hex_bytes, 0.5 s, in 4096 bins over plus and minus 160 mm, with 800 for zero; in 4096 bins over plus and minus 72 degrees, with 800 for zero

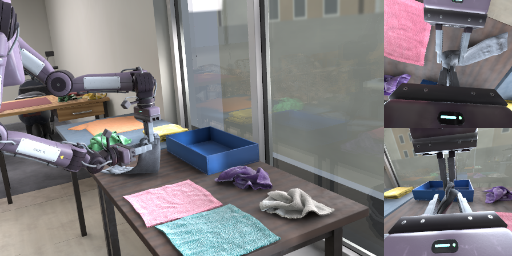R -210 405 1369, 78 -1 63, 63 0 -78, 44. L -189 379 1381, 0 100 0, -63 0 78, 4. Base. Camera 544, -2 25 97, 100 8 0

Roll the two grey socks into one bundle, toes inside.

80580A99A8008008009AA7FB7FD803800800800FFF800800800
